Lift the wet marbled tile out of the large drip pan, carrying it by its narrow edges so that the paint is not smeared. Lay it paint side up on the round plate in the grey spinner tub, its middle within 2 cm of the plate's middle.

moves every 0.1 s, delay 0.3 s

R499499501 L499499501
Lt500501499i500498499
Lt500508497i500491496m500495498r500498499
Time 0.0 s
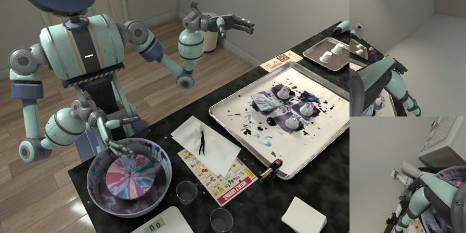C549 R470657359600501495495520402096t515488623i521606624m504606625r487607622e361704379 L562621453538499408408513462096t515512623i521394624m504394625r487393622e515706490

Lt499515492i500485492m500486492r500491495
Lt501520487i500479486m500484489r500485490
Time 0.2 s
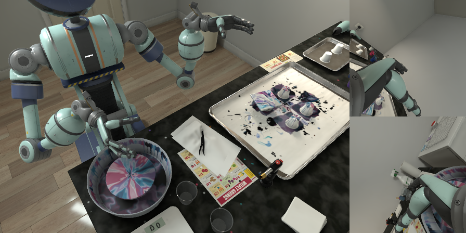C549 R470657359600501495495521402096t515488623i521606624m504606625r487607622e361704379 L562621453538499408408513462096t515512623i521394624m504394625r487393622e515706490

Lt501517486i500482485m500485488r500483488
Lt500510491i500489489
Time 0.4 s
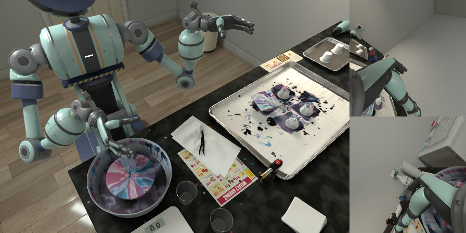C549 R470657359600501495495521402096t515488623i521606624m504606625r487607622e361704379 L562621453538499408408513462096t515516621i521391623m504391624r487392621e515706490

Lm500492493r500492494
Lt499501498m500495496r500494495
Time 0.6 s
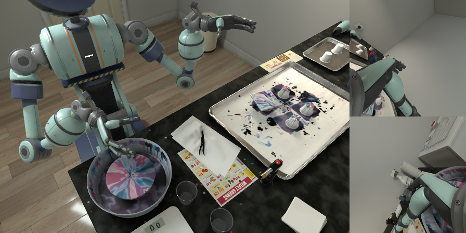C549 R470657359600501495495521402096t515488623i521606624m504606625r487607622e361704379 L562621453538499408408513462096t516529614i521378616m504380616r487382614e515706490

Lt500499501i500501501m500499500r500498499
R496499497500501500500 L502502502502500501500t500496504i500505504m500504504r500506504
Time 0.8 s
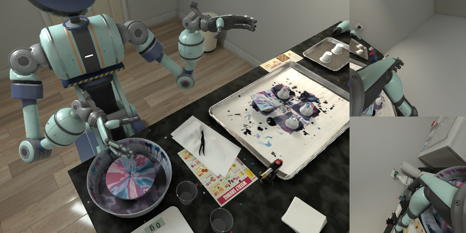C549 R470657359600501495495521402096t515488623i521606624m504606625r487607622e361704379 L562621453538499408408513462096t515536607i521371608m504374611r487374609e515706490

R491499491500503500500 L505506502504500502500t500495505i500506505r500506505
R483499481500506500500 L508510501508500503500t500495504i500505504m500505504r500505504
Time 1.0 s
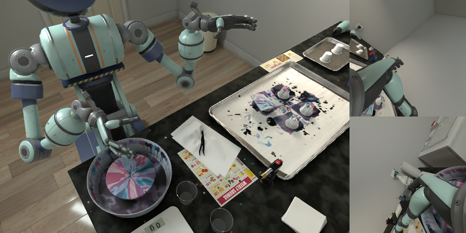C549 R470657359600501495495521402096t515488623i521606624m504606625r487607622e361704379 L562621453538499408408513462096t515536606i521370607m504370608r487370606e515706490

R474500471500508500500e480497496 L512514500512500505500t500496503i500504503m500504503
R468499467500510500500e475495495 L515517498515500506500t500497502i500502502
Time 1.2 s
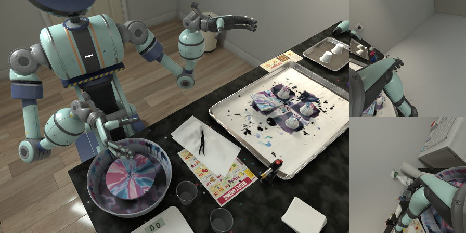C549 R469657358600501494493521402096t515488623i521606624m504606625r487607622e361704379 L562622453538502408408513462096t515534609i521373610m504373611r487374609e515706490

R465499467500510500500e475495497 L517519497517499507500t500496502i500504502
R464499468499510500500e476496499 L518520498517499507500t500502499i500500501
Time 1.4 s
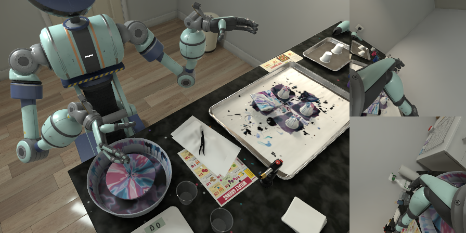C549 R465657353599501489489521403096t515488623i521606624m504606625r487607622e358704379 L565625453538509408408513463096t515531612i521377612m504375613r487376611e516706492

R464499469499510500500e477496500 L519521498518500507500t501500500i500501500
R463499471500511500500e478496501 L519521497518500508500t500493504i500505502m500503501
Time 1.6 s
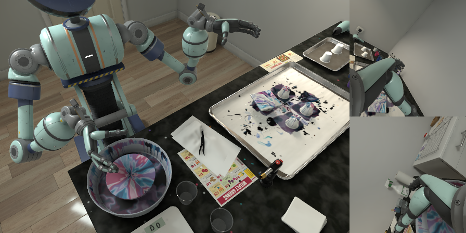C549 R458657344598501481481521404096t515488623i521606624m504606625r487607622e353703378 L568629452537522410407512465096t515529613i521378614m504377615r487377611e518704496

R461499472500511500500e478495501 L519521497518499508500t500501500i500499499m500500501
R460499474500510500500e478496502 L519521496518499507500t500499500i500500501m500501500
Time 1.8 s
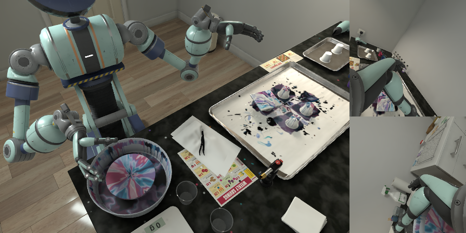C549 R450657337597501474474520405096t515488623i521606624m504606625r487607622e347702377 L572634452536535414407512466096t515529613i521379614m504377615r487377611e520701500

R459499475500510500500e478496503 L519521496517499507500t500503498i500496499m500499500
R462499479500509500500e481496504 L519521496517500507500i500499499
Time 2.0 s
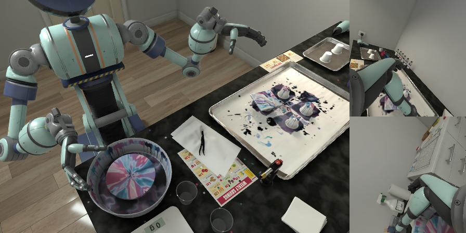C549 R442657330594501466467520408096t515488623i521606624m504606625r487607622e341701378 L576640451533549419406510467096t515525615i521382615m504379615r487377611e523698503

R467499483500508500500e485496503 L519521496518500507500i500499499m500499500
R475499488500507500500e491497502 L518521496518500507500
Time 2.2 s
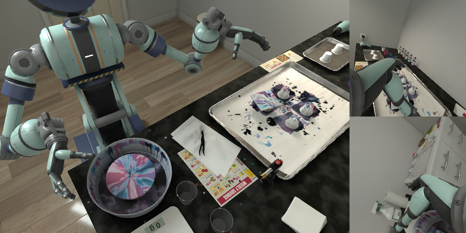C549 R433657324591501460460520411096t515488623i521606624m504606625r487607622e335700378 L581645450531561427406509468096t515527614i521380615m504379615r487377611e525695506

R482499492500505500500e496498501 L518522496517499507500
R490499496 L518523495517499507500
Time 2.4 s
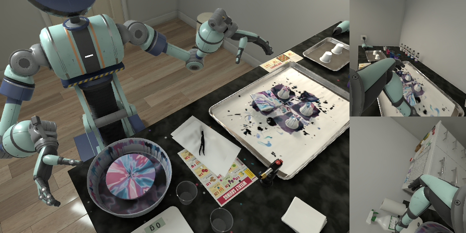C549 R425657319589502454455520413096t515488623i521606624m504606625r487607622e329699379 L585650449527572436405508469096t515528614i521379614m504378615r487377611e527691509

R496499499500501500500 L518523495517500507500
L516521496516500507500
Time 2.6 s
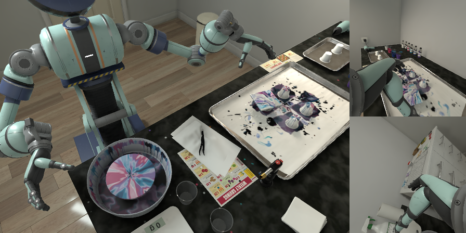C549 R420657316586502450451520415096t515488623i521606624m504606625r487607622e326698380 L589655449523581446405507470096t515528614i521378614m504378615r487377611e530686511

L513519497514500506500
R499499502 L510515498511500504500
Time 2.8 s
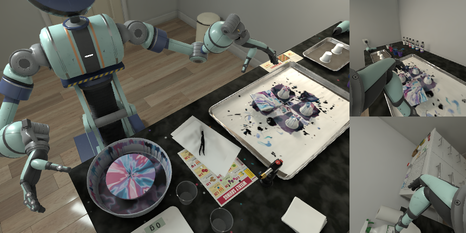C549 R418657315586502449450520416096t515488623i521606624m504606625r487607622e324698380 L593661448518589458405505470096t515528613i521378614m504378615r487377611e532682511

L507511499508500503500
L503507500505499502500
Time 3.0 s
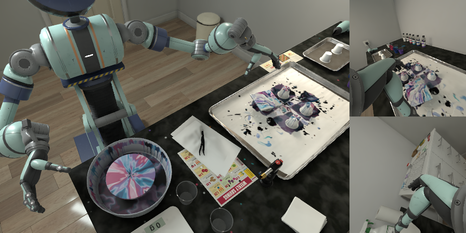C549 R418657315586502449449520416096t515488623i521606624m504606625r487607622e324698380 L596666447513594469404503471096t515528613i521378614m504378615r487377611e534677510

L501504501
L500502501501500500500
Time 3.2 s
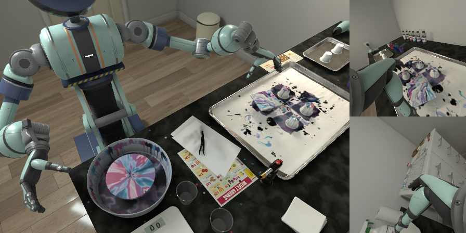C549 R418657315586502449449520416096t515488623i521606624m504606625r487607622e324698380 L598669447510597476404503471096t515528613i521378614m504378615r487377611e535674509

hold
hold
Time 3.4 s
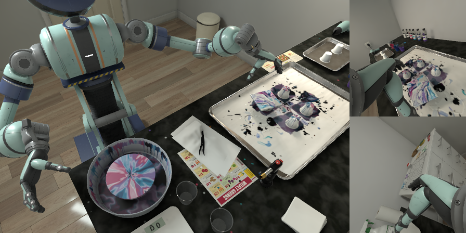C549 R418657315586502449449520416096t515488623i521606624m504606625r487607622e324698381 L599670446509597480405502470096t515528613i521378614m504378615r487377611e536673508

hold
hold
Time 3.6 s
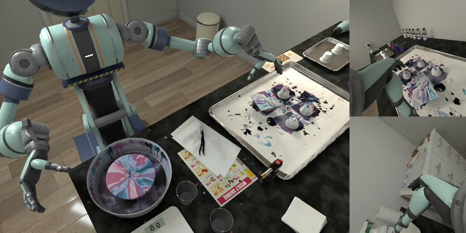C549 R418657315586502449449520416096t515488623i521606624m504606625r487607622e324698381 L599671446509598480404503471096t515528613i521378614m504378615r487377611e536673508

hold
R499498502 L498500503
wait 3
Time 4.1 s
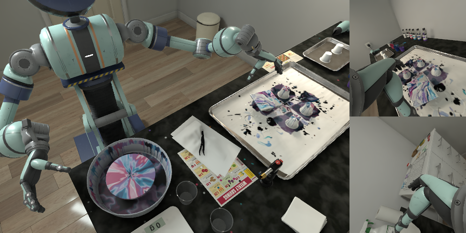C549 R418657315586502449449520416096t515488623i521606624m504606625r487607622e324698381 L599671446509598480404503471096t515528613i521378614m504378615r487377611e536673507

L506505497
L513511492500501500500
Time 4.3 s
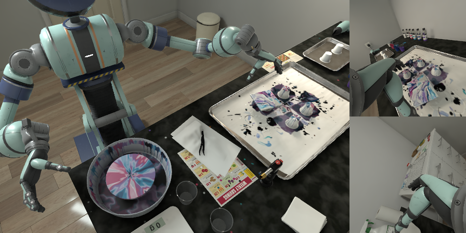C549 R418657315586502449449520416096t515488623i521606624m504606625r487607622e324698380 L599671446509598480404503471096t515528613i521378614m504378615r487377611e536673508

L518521487
L520531486500501500500
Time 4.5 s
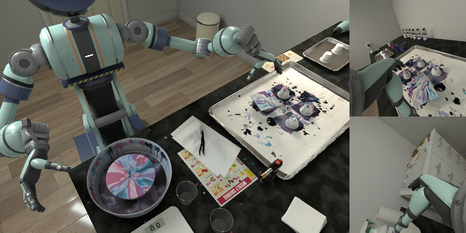C549 R418657315586502449449520416096t515488623i521606624m504606625r487607622e324698380 L599671447509598480404503471096t515528613i521378614m504378615r487377611e536673508

L515538490
L508541495499501500500
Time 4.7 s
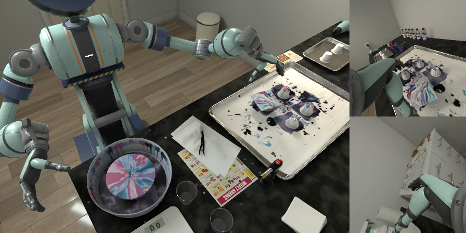C549 R418657315586502449449520416096t515488623i521606624m504606625r487607622e324698380 L602673445508598480404502471096t515528613i521378614m504378615r487377611e536674506

L502537499e494514498
L499530502
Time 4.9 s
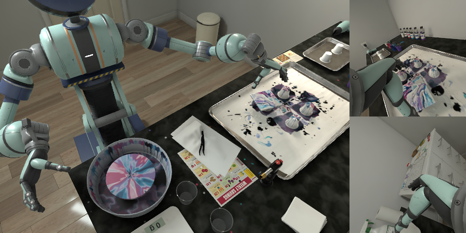C549 R418657315586502449449520416096t515488623i521606624m504606625r487607622e324698380 L607680441508598480404502472096t515528613i521378614m504378615r487377611e536675503

L499522503
L499516502
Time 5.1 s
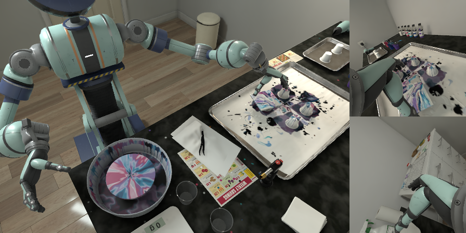C549 R418657315586502449449520416096t515488623i521606624m504606625r487607622e324698380 L609689439508598480404502473096t515528613i521378614m504378615r487377611e534679503

L499509501
L499505501
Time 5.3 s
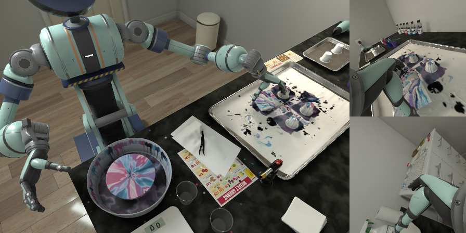C549 R418657315586502449449520416096t515488623i521606624m504606625r487607622e324698380 L609695439508598480404502473096t515528613i521378614m504378615r487377611e533681505

L499502502
L499501502
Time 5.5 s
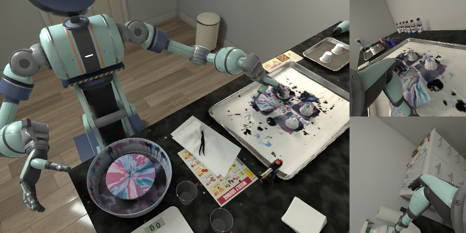C549 R418657315586502449449520416096t515488623i521606624m504606625r487607622e324698380 L609699440508598480404502473096t515528613i521378614m504378615r487377611e532682505

hold
hold
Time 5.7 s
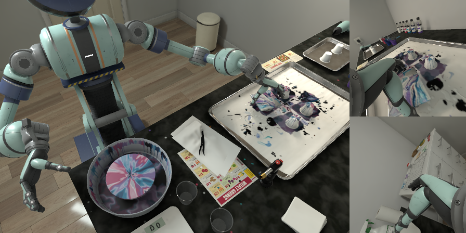C549 R418657315586502449449520416096t515488623i521606624m504606625r487607622e324698380 L609700439508598480404502473096t515528613i521378614m504378615r487377611e532683505

L499500501
L499501500500500499500
hold
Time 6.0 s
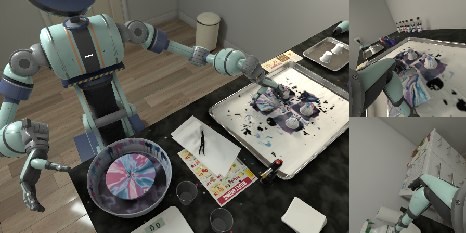C549 R418657315586502449449520416096t515488623i521606624m504606625r487607622e324698380 L609701439508598480404502473096t515528613i521378614m504378615r487377611e532683506

hold
hold
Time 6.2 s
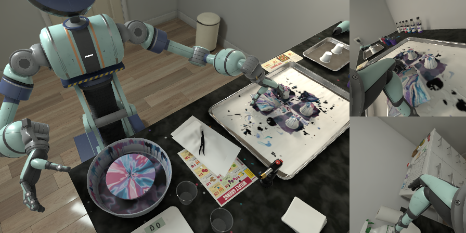C549 R418657315586502449449520416096t515488623i521606624m504606625r487607622e324698380 L609701439508598480404502473096t515528613i521378614m504378615r487377611e532683505

Lt492498502m500503504r499503503
Lt493489506
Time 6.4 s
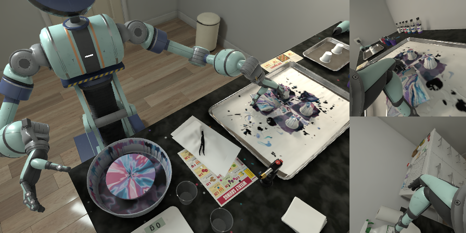C549 R418657315586502449449520416096t515488623i521606624m504606625r487607622e324698380 L609701439509598480404503473096t515528613i521378614m504378615r487377611e532683505

Lt493485507r499504503
Lt492486505m500505503r500505503
Lt492489503m500506503r500505503
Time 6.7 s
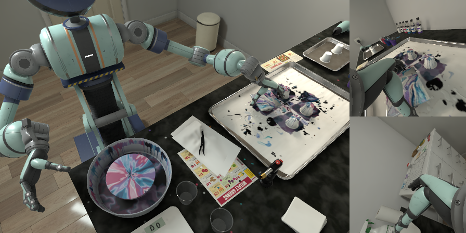C549 R418657315586502449449520416096t515488623i521606624m504606625r487607622e324698380 L609701439509598480404503473096t511527615i521378614m504379617r487378613e532683505

Lt493492501m500506503r501505503
Lt496494501m500506503r501506503
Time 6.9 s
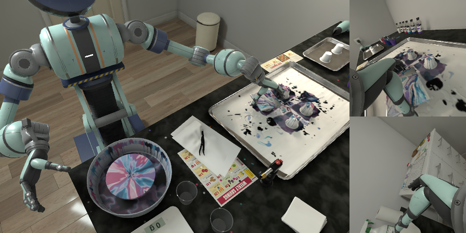C549 R418657315586502449449520416096t515488623i521606624m504606625r487607622e324698380 L609701439509598480404503473096t507517620i521378614m504381619r486381614e532683505

Lt494499498m500507503r501506503
Lt493499497m500507502r500506503
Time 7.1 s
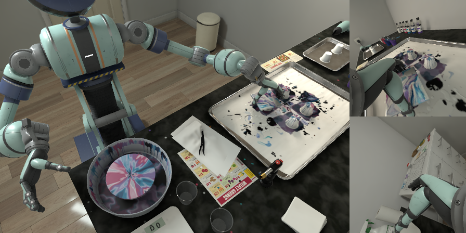C549 R418657315586502449449520416096t515488623i521606624m504606625r487607622e324698380 L609701439509598480404503473096t501511621i521378614m504385621r487384617e532683505

Lt493497497m500507502r500506503
Lt497497499r500507503
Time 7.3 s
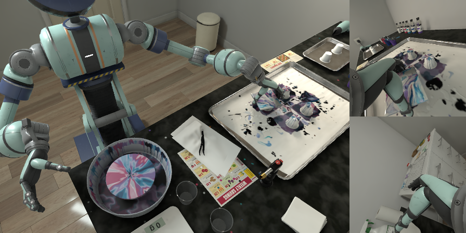C549 R418657315586502449449520416096t515488623i521606624m504606625r487607622e324698380 L609701439509598480404503473096t499509621i521378614m504388623r487387618e532683505

Lt501496501m500503501
Lt503495503r500504502
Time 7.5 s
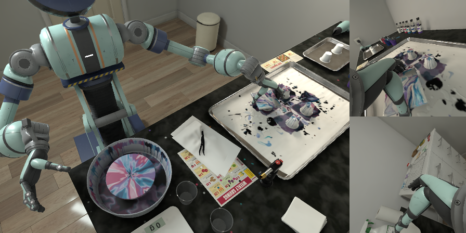C549 R418657315586502449449520416096t515488623i521606624m504606625r487607622e324698380 L609701439509598480404503473096t494511618i521378614m504391624r487389620e532683505

Lm500501500
hold
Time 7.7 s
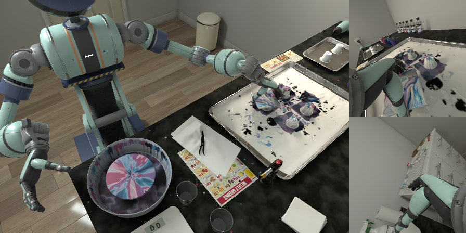C549 R418657315586502449449520416096t515488623i521606624m504606625r487607622e324698380 L609701439509598480404503473096t492512617i521378614m504393625r487391621e532683505

L499499502
L499497502
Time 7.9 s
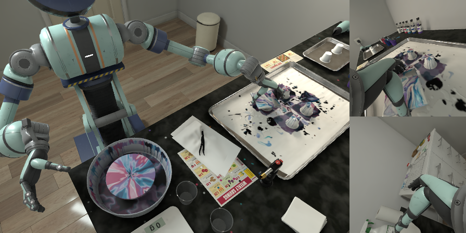C549 R418657315586502449449520416096t515488623i521606624m504606625r487607622e324698380 L609701439509598480404503473096t494512618i521378614m504392625r487391621e532683505

L499494502
L499490502
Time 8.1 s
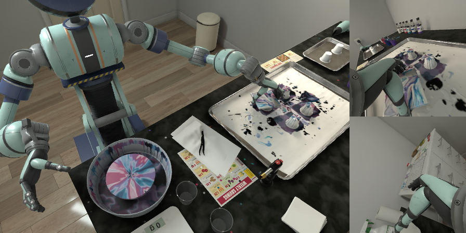C549 R418657315586502449449520416096t515488623i521606624m504606625r487607622e324698380 L609701439509598480404503473096t495512618i521378614m504392625r487390621e532683505

L499486502500500500500
L499485502
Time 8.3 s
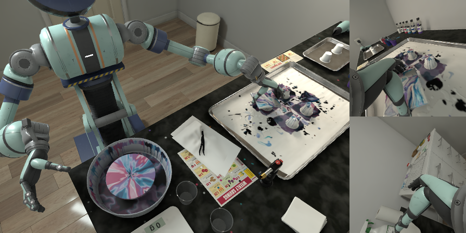C549 R418657315586502449449520416096t515488623i521606624m504606625r487607622e324698380 L609700439509598480404503473096t495512618i521378614m504392625r487391621e532683505

L499484502
L499487502
